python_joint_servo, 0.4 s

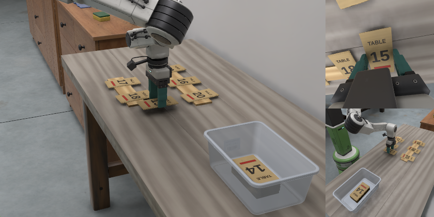R joints 53 79 -129 132 54 -70 90, 667 32 837, 0 0 -100, 0 -100 0, 66. Torso joints 484. Base. Camera 113 -1282 1498, 36 82 -44, 92 -40 0
arm.servo_j([0.918, 1.385, -2.260, 2.307, 0.938, -1.230, 1.572])
arm.gripper.move(0.066)
torso.move(0.484)
base.move(0.000, 0.000, 0.000)

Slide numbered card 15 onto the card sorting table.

arm.servo_j([1.011, 1.422, -2.314, 2.255, 0.936, -1.136, 1.450])
arm.gripper.move(0.064)
